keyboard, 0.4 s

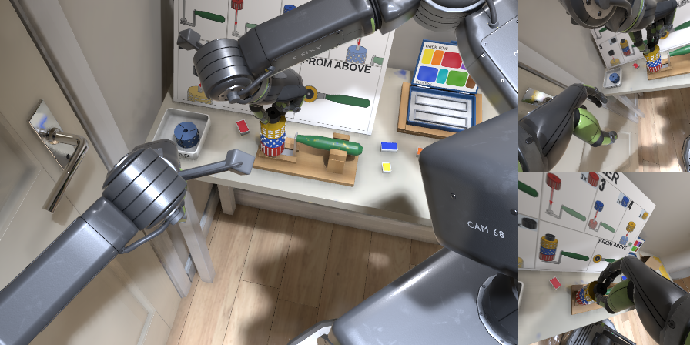R 4 635 519, -1 100 2, 72 -1 69, 19, tips 15 30 124, 24 64 125, 6 64 125, -10 42 56, -22 42 51. L -140 592 335, 0 100 0, 29 0 -96, 60, tips 15 -9 125, 24 -84 125, 6 -84 126, -10 -40 66, -21 -39 60. Base. Camera 1567, -3 85 53, 100 3 0

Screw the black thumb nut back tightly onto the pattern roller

R> d1 f1 e47 x15 L> x1
